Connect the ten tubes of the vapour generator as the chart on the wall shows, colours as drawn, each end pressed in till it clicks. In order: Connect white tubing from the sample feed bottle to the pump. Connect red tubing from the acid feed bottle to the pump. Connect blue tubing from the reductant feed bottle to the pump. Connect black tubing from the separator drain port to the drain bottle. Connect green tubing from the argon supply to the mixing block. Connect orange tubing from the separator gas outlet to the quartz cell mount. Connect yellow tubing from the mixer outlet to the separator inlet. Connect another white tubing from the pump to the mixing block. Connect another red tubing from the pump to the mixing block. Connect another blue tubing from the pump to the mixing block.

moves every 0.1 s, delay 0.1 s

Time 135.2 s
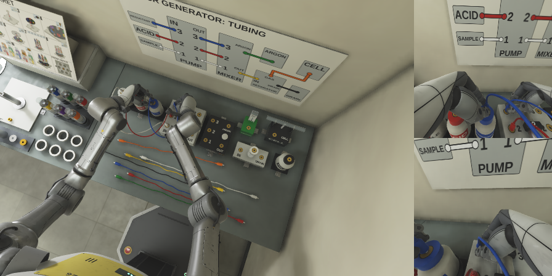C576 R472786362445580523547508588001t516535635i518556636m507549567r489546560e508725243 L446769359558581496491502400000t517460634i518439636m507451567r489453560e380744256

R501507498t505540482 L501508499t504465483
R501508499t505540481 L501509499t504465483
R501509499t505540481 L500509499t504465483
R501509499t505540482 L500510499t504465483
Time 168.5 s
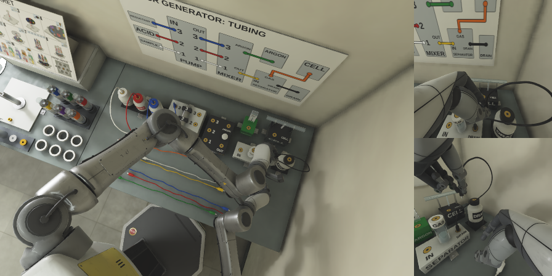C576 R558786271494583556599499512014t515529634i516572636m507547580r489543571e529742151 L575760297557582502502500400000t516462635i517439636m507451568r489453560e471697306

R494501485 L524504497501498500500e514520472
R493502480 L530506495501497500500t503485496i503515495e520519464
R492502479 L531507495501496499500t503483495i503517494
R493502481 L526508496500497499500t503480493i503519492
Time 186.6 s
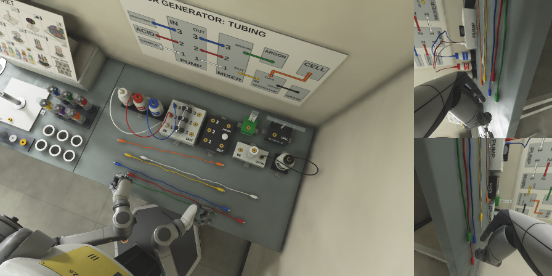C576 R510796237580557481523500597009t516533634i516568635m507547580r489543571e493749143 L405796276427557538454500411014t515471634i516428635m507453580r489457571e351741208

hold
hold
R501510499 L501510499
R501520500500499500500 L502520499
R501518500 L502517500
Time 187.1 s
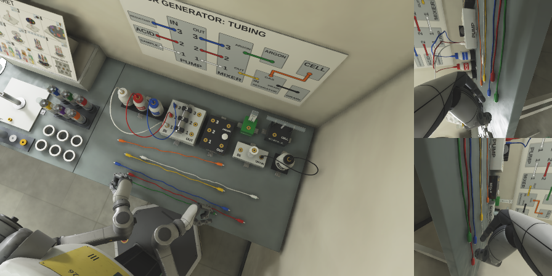C576 R511799237580557481523500597009t516533634i516568635m507547580r489543571e493749143 L405799275427557538454500411014t515471634i516428635m507453580r489457571e353742209

R500511499 L500510500
R499505497 L499505497
R498501495 L498501495
L499500496
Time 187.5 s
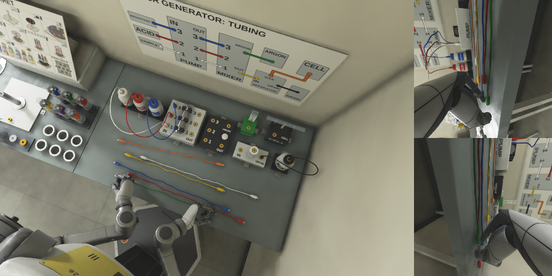C576 R511803237580557482522500597009t516533634i516569635m507547580r489543571e493749143 L405803275427557538454500411014t515471634i516428635m507453580r489457571e353742209

R500500499 L500500499
R500497501 L500496501e498501504
R500494502i500499501 L501493502i500502500
R500496506i500500501 L505497507
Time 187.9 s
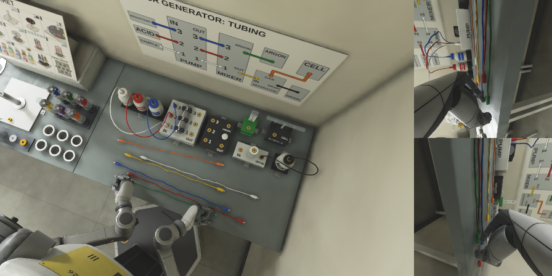C576 R510802237580557482522500597009t516533634i516569635m507547580r489543571e493750143 L405802275427558538454500411014t515471634i516428635m507453580r489457571e353742210

R499501510 L509501512i500501500
R499506508 L507502509
R500508503i500500499
R500506499 L500503500
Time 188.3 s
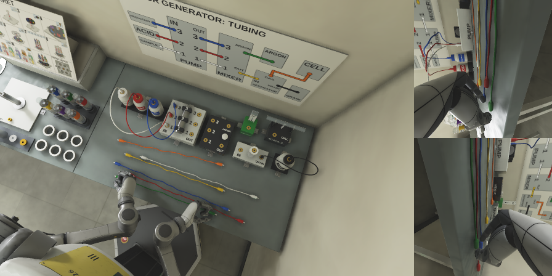C576 R510803240580557481522500597009t516532634i516569636m507547580r489543571e492750146 L408802278427557537454500411013t515471634i516429636m507453580r489457571e355743212

R499503497 L500507501
R499502498 L500508501
R499503499 L500506500
L500503500
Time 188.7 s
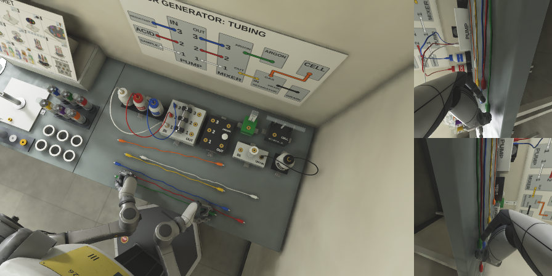C576 R510805239580557482522500597009t516532634i517568635m507547580r489543571e492750146 L408805279427557537454500411013t515471634i516429636m507453580r489457571e356744212

R500501499
Li500499500
Rt500501500
Rt501508498i501494498m500500499r500500499 Lt500496500i500503500
Rt501516496i502485496m500500496r500500497 Lt501495500i501504500
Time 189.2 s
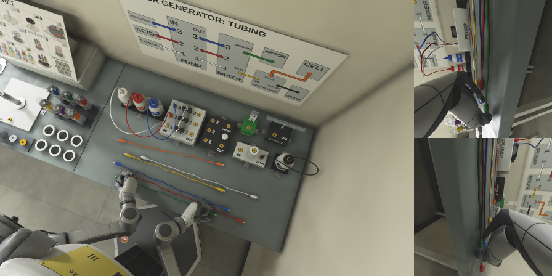C576 R510805239580557482522500597008t516534634i516568635m507547580r489543571e492750146 L408805279427557538454500411013t515470634i516429635m507453580r489457571e356744213

Rt502523492i504478492 Lt501495500i501505500
R500501500t502520493m500500496r500500497 Lt501495500i501506500
Rt502520493i503484494m500500497r500500497 Lt501495500i501506500
Rt502520493m500500497r500500497 Lt501495500i501507500
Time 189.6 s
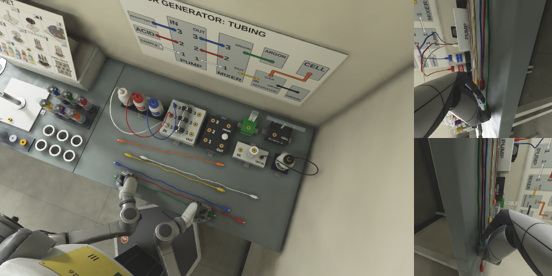C576 R510805239580557482522500597000t517538633i518561633m507547575r489543567e492750146 L408805279427557538454500411006t516465635i516432636m507453580r489457571e356744213

Rt502520493m500500497r500500497 Lt501495500i501508500
Rt502520492m500500497r500501497 Lt501494499i501508499
Rt502520492m500500497r500501497 Lt501494500i501510499
Rt502520492m500500497r500501497 Lt501494498i502508497
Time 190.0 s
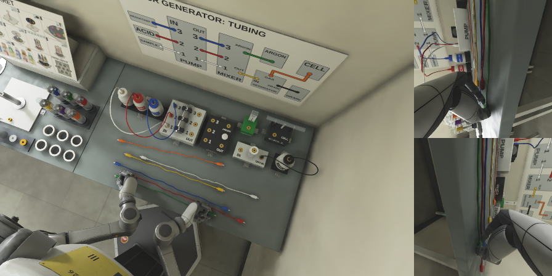C576 R510805239580557482522500597000t517538633i518561634m507547572r489544563e492750146 L408805279427557538454500411001t516462635i517437637m507453580r489457571e356744213

Rt502520492i503484493m500500497r500501498 Lt502485495i503517494m500500498r500500498
Rt502520492m500501497r500501498 Lt503477490i505524489m500500496r500500497
R500499500t502520492r500502499 L500499499t503474489i505527488r500500497
R499495500t502520492m500501499 L500495499t503475490i505527488m500500497r500500497
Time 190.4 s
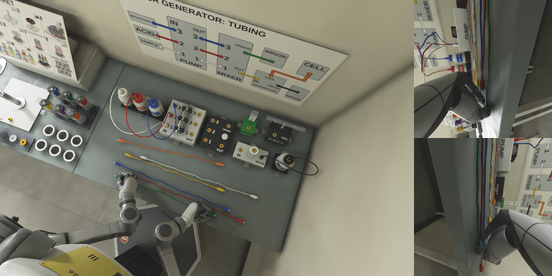C576 R510805239580557482522500597000t517539633i519561634m507548568r489546561e492750146 L408805279427557538454500411000t517461634i517439636m507453577r489457568e356744212

R498488500t502520493 L501488499t502478492i504523490m500500497r500500497
R498481500t501512496i500489496e502499498 L502480499t501486495i502516494m500500497r500500497
R498482500t501506498i499495498r500500499 L501481499t501488496i501514495m500500497r500500497
R499490500 Lt501488496m500500497r500499497
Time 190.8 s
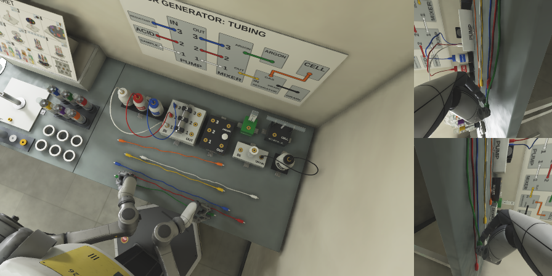C576 R509798240580558482522500598001t517538633i518562634m507548568r489547560e492750145 L409798279427558537454500411000t516462634i517439636m507453573r489457565e355743211

Rt501507498 L500498499t502487496i502513496m500500497r500499497
Rt501508498i500493498 Lt502487496m500500497
Lt502487496m500500497r500499498
R500500499 Lt502487496m500499498
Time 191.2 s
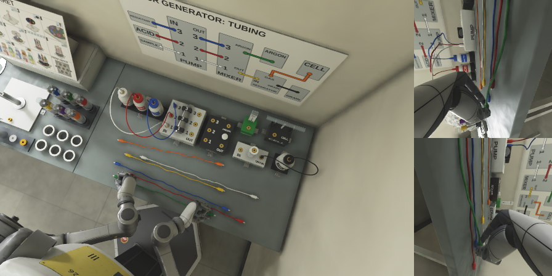C576 R509798240580557482522500597001t517538633i517562634m507548568r489547560e492750145 L409798278427557537454500411000t516462634i517439636m507453570r489455562e355743211

hold
R500497500 L500497500t502487496m500499499r500498499
R500490501501500501500 L501490500500500499500
R501482502501499503500 L503482501499501497500
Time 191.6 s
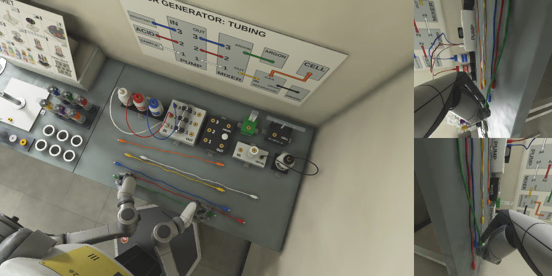C576 R509796240579558482522500597001t517538633i517562634m507548568r489547560e492750145 L409796279428558537454500411000t516462634i517439636m507452568r489453560e355743211

R504475505502498506500 L508476503497502494500
R507472510503498509500i501492498r500500501 L515472507496503491500e498500504
R512474516504497513500t501511497i502489497 L524472511495503487500t502485495i503515494e502503508
R514477522505495516500t501514496i502487495 L531476515493504485500t502484495i503516494
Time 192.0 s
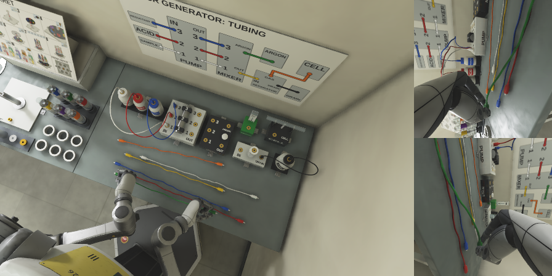C576 R512786245571569487519499598001t517538634i517562634m507548568r489547560e495750144 L416786282438569536451501413000t516462634i517439636m507452568r489453560e354743212

R516482526505495518500t502516495i503485494 L535479517493505484500t502487496i502513495
R517486528506496518500t502519493i503483493e522499514 L537480518493505483500
R517490528507497517500t502521492i503481492 L538481518493504483500
R517493528508497517500t502521492 L538482519493503483500t502486496e520509520
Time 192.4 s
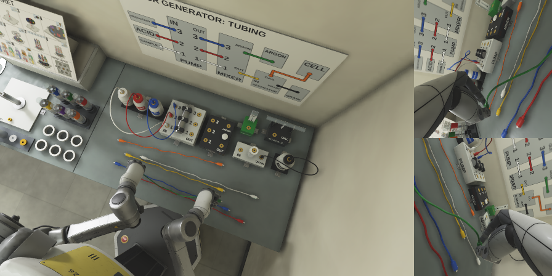C576 R518780257551586498513495599000t517539634i517561634m507548568r489547560e503749149 L433778289459586531446504416000t516462634i517439636m507452568r489453560e361746217

R517494528510499516500t502522491i504480491 L537482519494503483500e516508528
R516495526512502514500t502522491 L534483518496502484500t503483495i503516495e511505534
R515496524513504513500t502522491 L532485517496500484500t503481493i503518493e513504529
R515497524513505513500t502521492i500479491 L532486516496500485500t503479492i504521491
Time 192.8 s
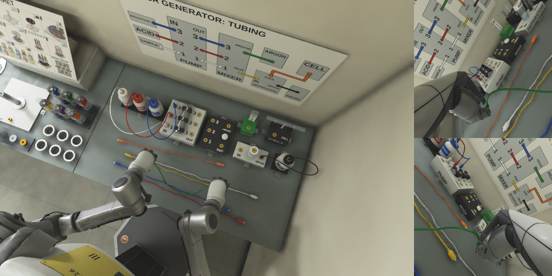C576 R524779270530595512517482597000t517540633i522561635m507548568r489547560e509749154 L449771298482595524446511417000t517461635i517439636m507452568r489453560e368749230

R515497524513506513500t502521492 L533486516496500485500t503482494i503519493e518504523
R516498524513507513500t502521492 L533488517495499485500t503479493i503521492e514501531
R515498525512508513500t503521492 L533492519495499485500t504477491i501524490e515501526
R515498526511509514500t503522492 L533497519495499486500t504475490i502526488e517500520
